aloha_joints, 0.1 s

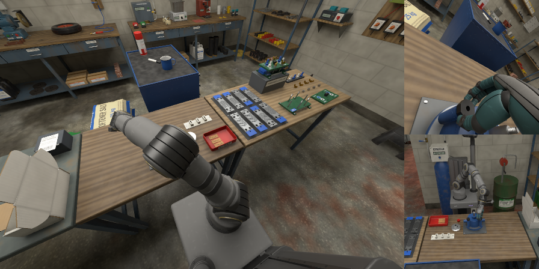R joints -54 29 -29 91 -24 48 77, 527 184 129, -1 2 -100, 84 -55 -2, 23, tips 13 20 104, 20 55 105, 5 55 105. Torso joints 513. Base. Camera 7 126 659, 56 -28 -78, -45 -89 0
[-0.943, 0.509, -0.514, 1.594, -0.417, 0.831, 1.349, 0.28, 0.013, 0.020, 0.104, 0.020, 0.055, 0.105, 0.005, 0.055, 0.105, 0.513, 0.000, 0.000, 0.000]

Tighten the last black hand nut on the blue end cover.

[-0.933, 0.785, -0.576, 1.197, -0.256, 1.336, 1.757, 0.10, 0.014, 0.031, 0.102, 0.019, 0.050, 0.104, 0.005, 0.049, 0.103, 0.513, 0.000, 0.000, 0.000]
